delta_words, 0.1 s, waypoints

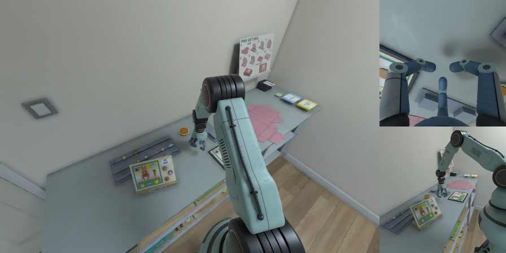R 61 722 582, 2 100 -3, -56 3 83, 30, tips 0 -23 133, 20 11 132, -19 11 133. Base. Camera 769, 0 68 73, 100 0 0

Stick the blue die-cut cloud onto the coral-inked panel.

R left 84 down 1 away 16 tipnear 1 open 1t500499501i500500501m500500500 B500500500
